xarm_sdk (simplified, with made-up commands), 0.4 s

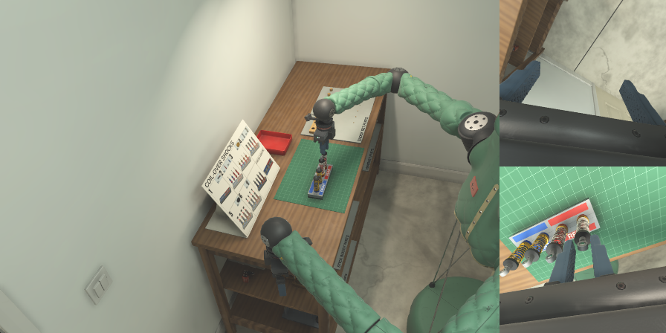R 626 -425 138, 0 0 -100, -50 -86 0, 22. L 821 257 230, 0 0 -100, 0 100 0, 110. Base. Camera 755 1018 1395, 10 -73 -67, -99 -3 -12
right.set_servo_cartesian([626.5, -424.7, 137.6, 180.0, -0.1, -30.2])
right.set_gripper_position(171)
left.set_servo_cartesian([821.2, 257.1, 230.4, 179.9, -0.1, -180.0])
left.set_gripper_position(850)
base.move(0.0, 0.0, 0.0)

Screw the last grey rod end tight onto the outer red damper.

right.set_servo_cartesian([626.7, -424.4, 138.1, 180.1, 0.1, 20.3])
left.set_servo_cartesian([821.4, 257.1, 230.4, 179.9, 0.0, -180.0])
